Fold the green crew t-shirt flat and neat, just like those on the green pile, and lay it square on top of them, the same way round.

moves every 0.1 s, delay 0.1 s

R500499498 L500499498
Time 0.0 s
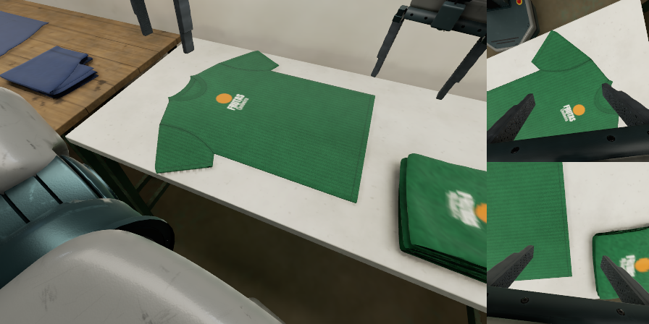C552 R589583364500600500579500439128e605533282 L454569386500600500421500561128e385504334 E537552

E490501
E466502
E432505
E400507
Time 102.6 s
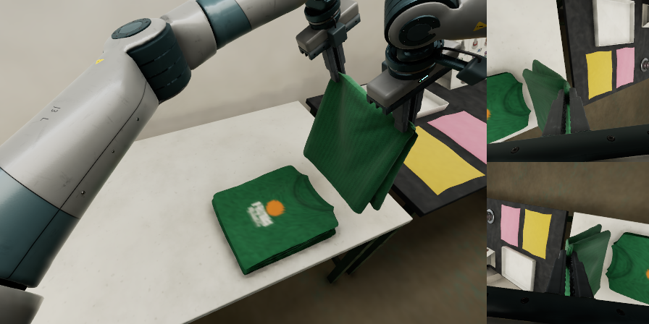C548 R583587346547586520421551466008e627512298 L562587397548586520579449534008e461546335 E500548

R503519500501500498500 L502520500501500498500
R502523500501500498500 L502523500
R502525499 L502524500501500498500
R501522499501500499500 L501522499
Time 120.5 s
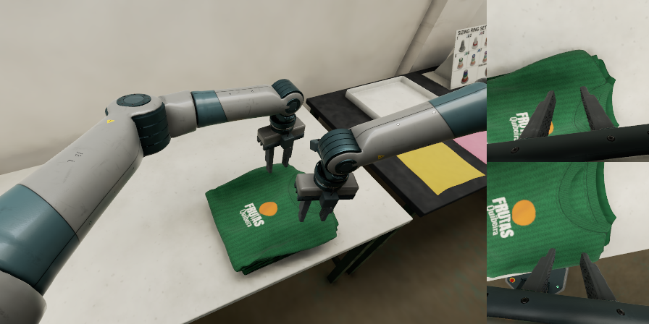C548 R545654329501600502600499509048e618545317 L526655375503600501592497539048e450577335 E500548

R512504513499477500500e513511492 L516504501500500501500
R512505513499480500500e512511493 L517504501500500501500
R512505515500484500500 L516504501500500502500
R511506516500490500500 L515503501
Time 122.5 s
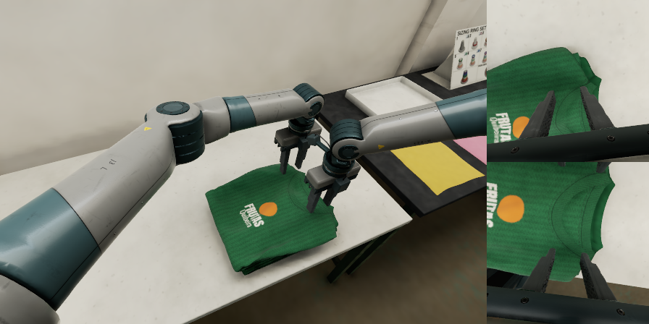C548 R553659341500600500592500539048e622549315 L537659377500600500592500539048e465578332 E500548

R499501499 L499501498
R498504498 L499504498
R498508498 L499508498
R498511498 L498511498
R499513498 L498513498
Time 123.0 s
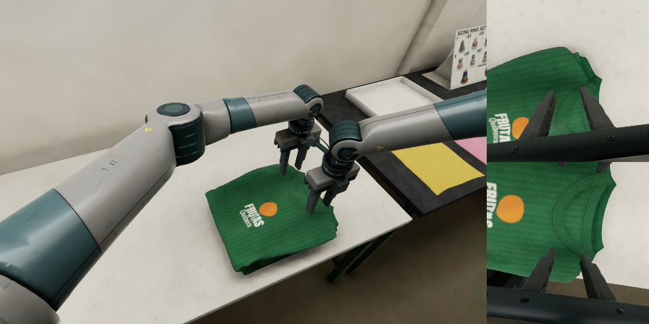C548 R552660341500600500592500539048e621551315 L537660377500600500592500539048e465580331 E500548

R499514497 L498513498
R499514497 L499514497
R499514497 L499514497
R498514498500500500500 L499514497e507506497
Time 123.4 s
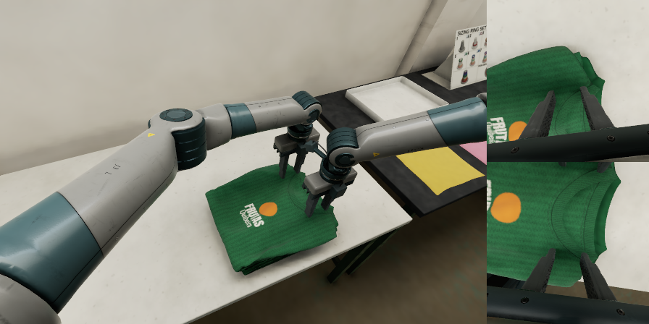C548 R552665340500600500592500539048e621554316 L536665376500600500592500539048e466583330 E500548

R498514498 L498513498
R498512498 L498511498
R499509498 L498509498
R499505498 L499505498
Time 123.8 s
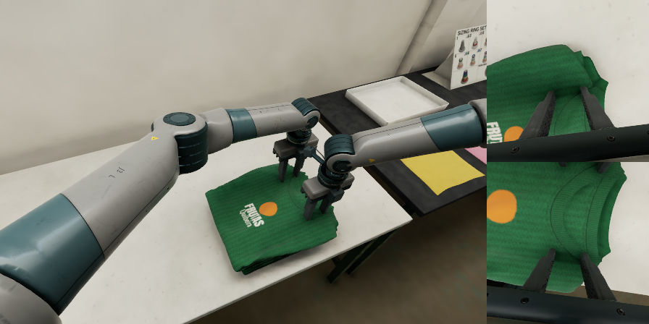C548 R552670340500600500592500539048e620557316 L536669376500600500592500539048e466584330 E500548

hold
hold
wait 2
R499501499 L499500499
L499501499
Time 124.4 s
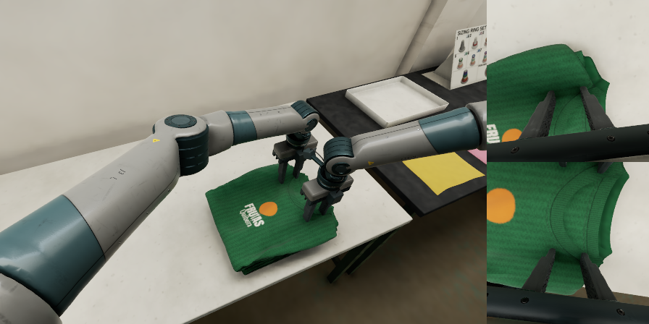C548 R552671340500600500592500539048e620558317 L536671376500600500592500539048e467584330 E500548

hold
L499501498
R499501499
L499501498
L499501499
R499501499
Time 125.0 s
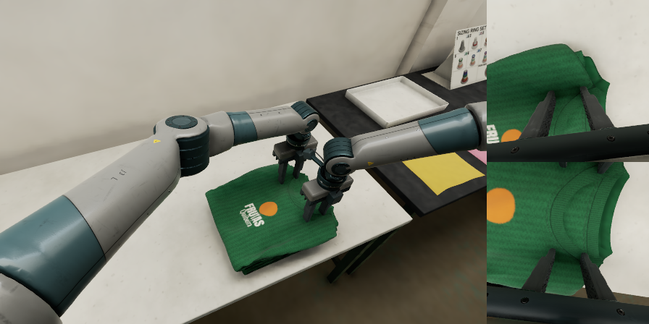C548 R552671340500600500592500539048e620558317 L536671376500600500592500539048e467585330 E500548

L499501499
R499502499
L499502498
hold
R499501499
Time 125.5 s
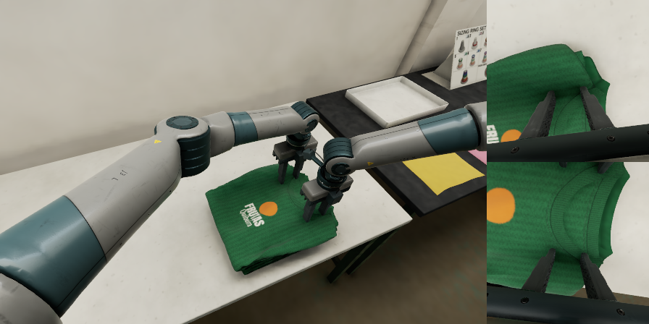C548 R552671340500600500592500539048e620558317 L536671376499600500592500539048e467585330 E500548

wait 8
R499502499499500501500 L499501499499499500500
R499502499498500504500 L499502499499499502500
R499501499497500506500 L499502498498500504500
hold
R499502498
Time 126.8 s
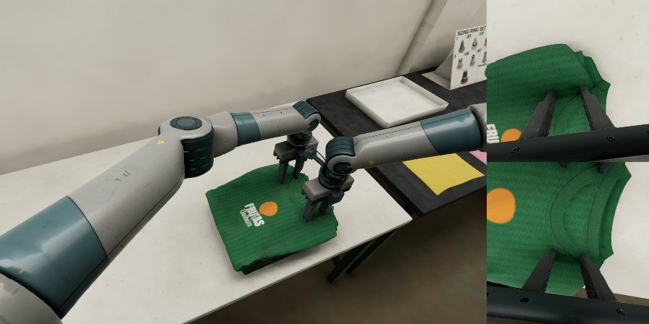C548 R552671340496600498592505539048e622558315 L537671376497600499592503540047e471585328 E500548

hold
R499502499500500501500 L498502499
hold
hold
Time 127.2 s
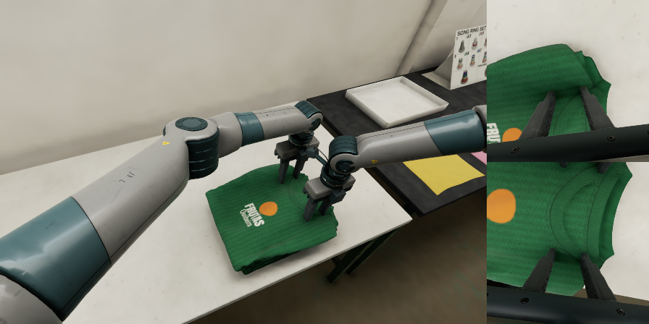C548 R552671340494600498592506539048e623559315 L537671376496600499592504539047e472584328 E500548

hold
R499502498499500501490 L498502498500500500490
R499502498499500501490 L498502498500500500490
R499502499499500500490 L498502498500500500490
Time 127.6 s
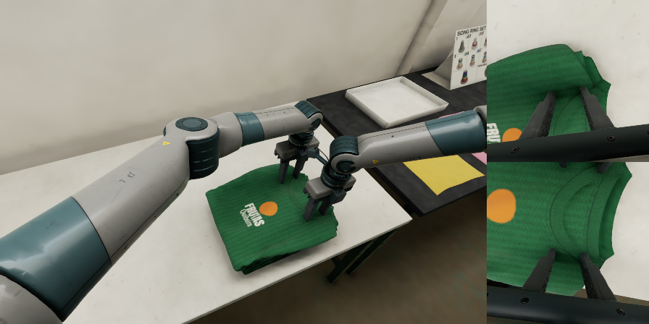C548 R552671340494600497592507539038e623559315 L537671376496600499592504539038e472585328 E500548

R498501499500500500490 L498502498499500500490
R498501499500500500490 L498502498499500500490
R498502498500500500490 L498502499500500500490
R499502499500500500490 L498502499500500500490
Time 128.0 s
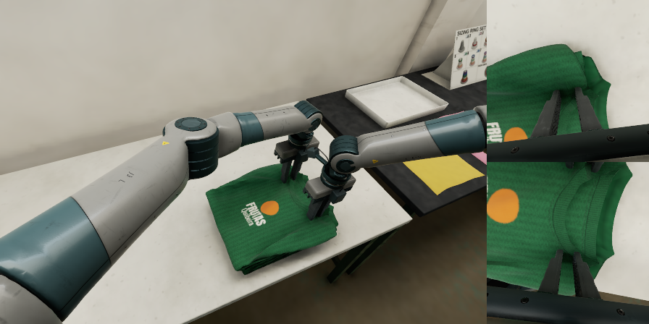C548 R552671340494600497592507539020e622559315 L536672376496600498592504539020e472585328 E500548

R499502499500500500490 L498502499500500500490
R499501499500500500495 L498502499500500500491
R499501499500499500495 L498502498500500500495
R499502499 L498502498500500500495
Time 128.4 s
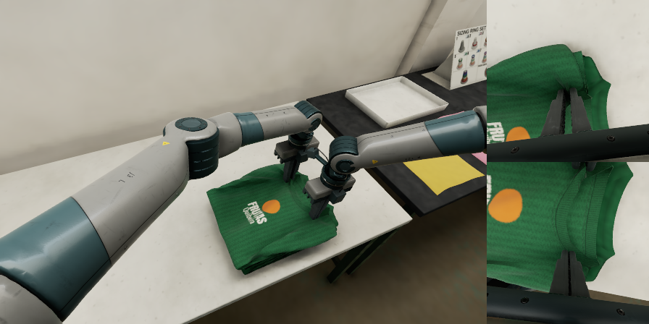C548 R552671340494600497592507539000e622559315 L537672376496600498592504539005e472585328 E500548

hold
R499502499500500500500 L498502499
hold
L499503499500499500490
hold
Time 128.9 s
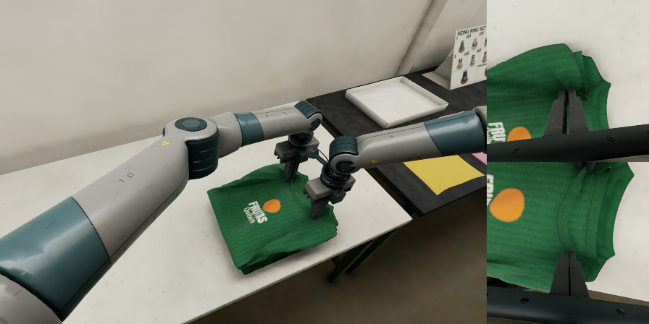C548 R552671340494600497591507540000e622559315 L536672376496600498592504539004e472585328 E500548

L498502499
hold
hold
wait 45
R500497499500500500540 L498497498500500500540
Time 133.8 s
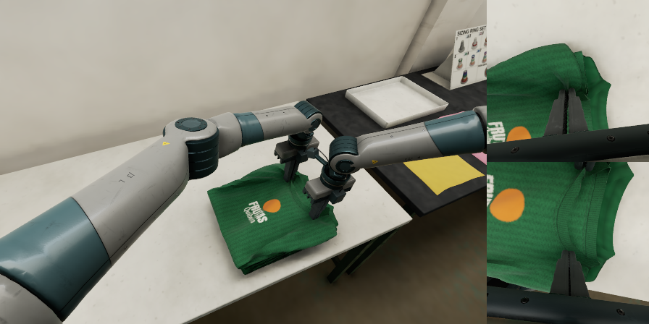C548 R552671340494600497592507540000e622559315 L536672376496600498592504540004e472585328 E500548

R500492499500500500540 L498492498500500500540
R499491499500500500540 L498491499500500500540
R499493499500500500527 L499492499500500500523
R498492499 L499492498
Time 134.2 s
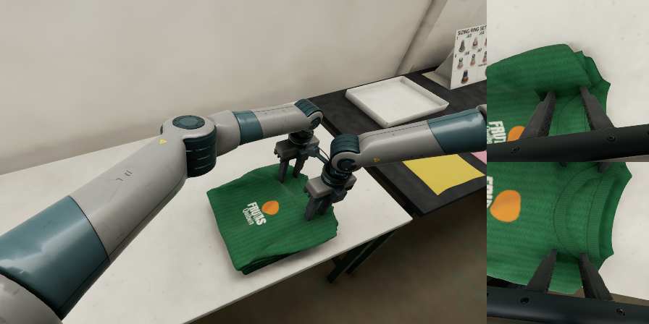C548 R552669340494600497591507540060e623558314 L536670376496600498592504540060e470584329 E500548

R498490499501500499500 L498490497
R496486498 L496486497500500499500
R495482498501500498500 L494481497
R493478497501500497500 L492477497501500498500
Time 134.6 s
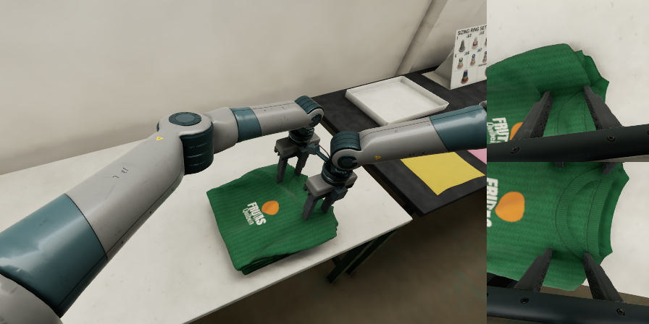C548 R551666339495600498592506540060e623556314 L535666376497600498592504540060e468582330 E500548

R491475496502500496500 L491475496501500498500
R489476495502500495500 L488476494501501497500
R486479493502500495500 L486479493501501496500
R483483492503500493500 L482483493502500494500
